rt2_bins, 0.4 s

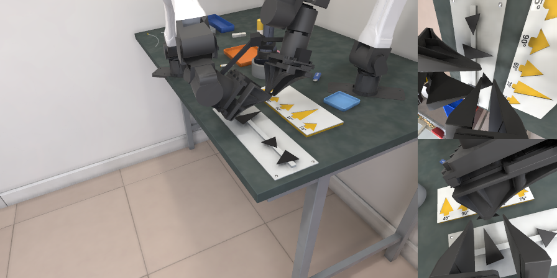R 272 49 81, -46 57 -68, 76 65 3, 52. L 255 68 76, 40 -15 -91, -57 73 -37, 19. Camera 918 199 446, -72 -34 -61, -37 92 -9

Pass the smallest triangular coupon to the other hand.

0 126 131 128 127 128 128 91 128 128 128 128 128 128 198
